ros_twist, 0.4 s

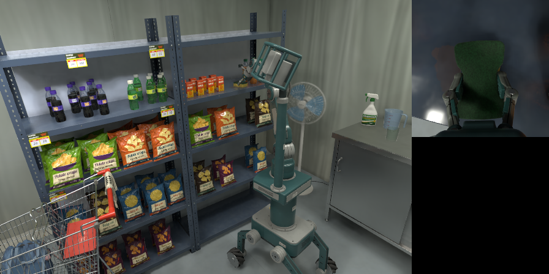R 567 -189 1330, 64 8 -76, 11 -99 0, 42. Base. Camera -872 1312 1782, 72 -57 -39, -64 -77 -6

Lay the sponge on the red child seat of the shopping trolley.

twist: {linear: {x: 0.020, y: 0.135, z: -0.002}, angular: {x: 0.00, y: 0.00, z: 0.00}}
gripper: {position: 0.040}
cmd_vel: {linear: {x: 0.000, y: 0.000}, angular: {z: 0.000}}
